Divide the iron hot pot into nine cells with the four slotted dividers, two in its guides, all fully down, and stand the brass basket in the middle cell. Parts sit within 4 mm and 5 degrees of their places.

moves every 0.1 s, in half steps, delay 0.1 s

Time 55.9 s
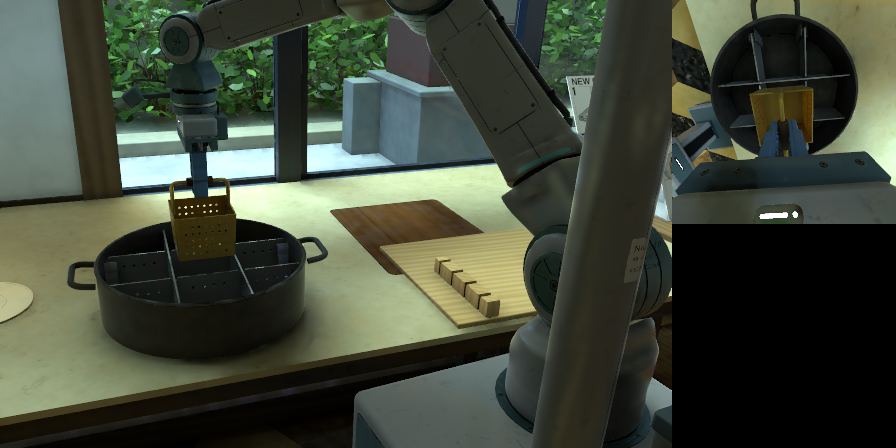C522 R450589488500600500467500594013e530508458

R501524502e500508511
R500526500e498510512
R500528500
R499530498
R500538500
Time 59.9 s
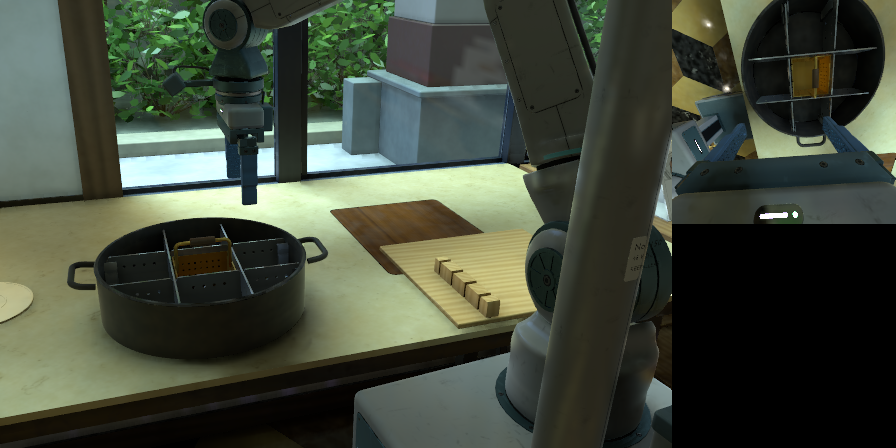C522 R469581475500600501467499594110e547492445

done
